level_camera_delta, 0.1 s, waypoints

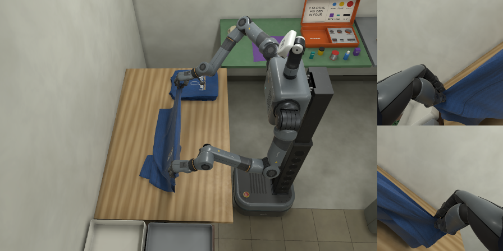R -133 1498 1375, -38 92 0, -92 -38 2, 0, tips 16 36 124, 24 51 125, 6 51 125, -13 48 121. L -149 1496 768, -38 92 1, 92 38 -1, 0, tips 16 -38 125, 24 -54 125, 6 -52 127, -13 -48 121. Base. Camera 1758, -4 81 58, 100 5 0

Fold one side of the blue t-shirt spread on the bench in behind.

R518519501500500499500t505531486i499480491m500491495r500500500 L519518499500500499501t505468485i499519491m500513493r500500500 B500500500
